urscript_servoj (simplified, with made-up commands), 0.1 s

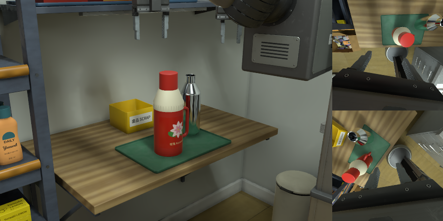R joints 122 24 -101 136 -71 22 -110, 374 -155 418, 0 0 -100, -74 -67 0, 46. L joints 126 18 -113 106 -70 30 155, 493 136 450, 0 1 -100, -37 -93 0, 86. Torso joints 909. Base. Camera -328 975 588, 63 -70 -32, -74 -67 0
right: servoj([2.1306, 0.4234, -1.7651, 2.3679, -1.2333, 0.3846, -1.9127])
right: rq_move(148)
left: servoj([2.1955, 0.3082, -1.9670, 1.8538, -1.2259, 0.5174, 2.7093])
left: rq_move(56)
set_torso([0.909])
set_base([0.000, 0.000, 0.0000])

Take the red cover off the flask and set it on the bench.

right: servoj([2.0715, 0.3852, -1.8205, 2.3612, -1.2307, 0.2891, -1.4370])
right: rq_move(167)
left: servoj([2.1082, 0.2278, -1.9821, 1.8322, -1.1612, 0.4343, 2.5758])
set_base([0.000, 0.000, -0.0005])
